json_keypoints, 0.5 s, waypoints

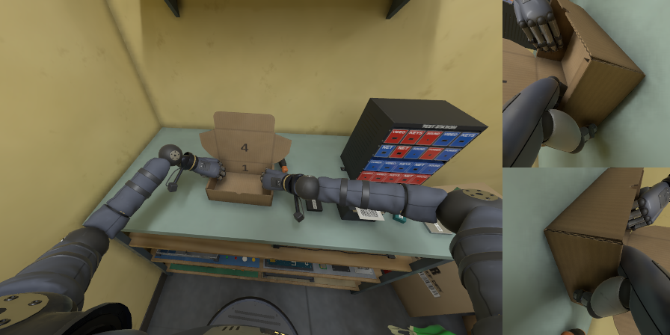R 584 -22 32, 76 -3 -65, -2 100 -7, 3, tips 19 38 123, 21 56 124, 4 56 124, -12 55 121, -28 55 110. L 581 218 21, 44 0 -90, 1 100 0, 4, tips 15 -38 122, 21 -57 124, 4 -57 125, -12 -58 121, -28 -58 110. Base. Head 7 46. Camera 129 10 571, 69 8 -72, 12 -99 0
{"right": {"points": [492.9, -18.5, 110.3, 584.0, -33.5, 32.9, 583.5, -10.8, 31.2], "thumb": [19.2, 38.3, 123.5], "index": [20.8, 56.5, 123.8], "middle": [3.7, 55.7, 124.2], "ring": [-12.3, 55.3, 120.7], "little": [-27.7, 55.1, 109.6]}, "left": {"points": [528.3, 218.8, 128.7, 581.5, 230.4, 21.0, 581.3, 206.3, 21.1], "thumb": [15.2, -37.9, 122.4], "index": [20.6, -56.8, 123.5], "middle": [4.3, -57.2, 124.7], "ring": [-12.4, -58.1, 120.6], "little": [-27.9, -57.8, 109.6]}, "base": [0.0, 0.0, 0.000], "head": [0.120, 0.800]}

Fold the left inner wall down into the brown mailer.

{"right": {"points": [493.7, -18.6, 107.6, 584.7, -31.9, 29.8, 584.3, -12.0, 28.5], "thumb": [26.2, 75.3, 101.5], "index": [19.8, 35.5, 113.8], "middle": [4.7, 42.7, 117.2], "ring": [-11.4, 53.2, 119.6], "little": [-27.6, 55.0, 109.6]}, "left": {"points": [491.3, 217.7, 102.5, 578.9, 226.7, 20.3, 578.8, 206.7, 20.4], "thumb": [17.0, -50.0, 118.8], "index": [20.8, -52.8, 122.7], "middle": [4.0, -52.1, 122.8], "ring": [-12.1, -56.5, 119.5], "little": [-27.4, -58.0, 109.6]}}
